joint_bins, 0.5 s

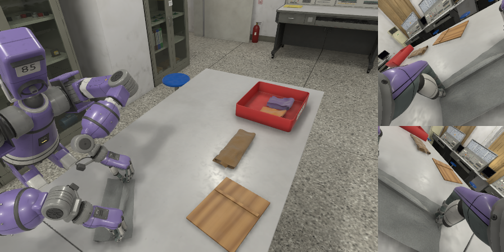R joints 115 45 -77 86 79 -54 4, 656 -148 819, 5 4 -100, 80 60 7, 0, tips 15 38 125, 22 50 125, 4 48 125, -13 47 121. L joints 145 13 -113 109 70 -93 132, 525 26 819, 5 4 -100, -80 -60 -6, 0, tips 13 -40 125, 17 -54 126, 5 -51 126, -12 -47 121. Torso joints 261. Base. Camera 1104 -385 1543, -44 68 -59, 85 52 -4

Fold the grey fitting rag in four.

129 122 128 121 129 126 126 168 126 81 137 129 169 134 127 164 131 128 158 129 127 131 128 126 127 131 123 164 126 178 138 129 88 134 127 94 132 127 100 129 128 128 128 128
